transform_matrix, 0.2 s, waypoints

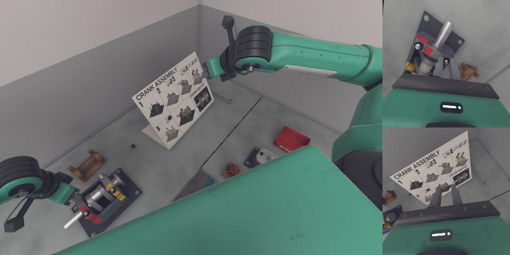R 535 -260 356, 69 11 -71, 16 -99 0, 25. L 378 291 122, 0 0 -100, 65 76 1, 16. Base. Head -22 54. Camera 122 -27 683, 54 -22 -81, -37 -93 0
right matrix: 0.705 0.156 0.692 0.535 0.114 -0.988 0.106 -0.260 0.700 0.004 -0.714 0.356; gripper: 0.025
left matrix: -0.760 0.650 0.004 0.378 0.650 0.760 0.003 0.291 -0.001 0.005 -1.000 0.122; gripper: 0.016
base: 0.000 0.000 0.000
head: -0.384 0.942

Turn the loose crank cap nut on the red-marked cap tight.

right matrix: 0.705 0.156 0.692 0.535 0.113 -0.988 0.107 -0.260 0.700 0.003 -0.714 0.356
left matrix: -0.754 0.656 0.003 0.378 0.656 0.754 0.003 0.290 0.000 0.004 -1.000 0.122; gripper: 0.028
head: -0.385 0.942
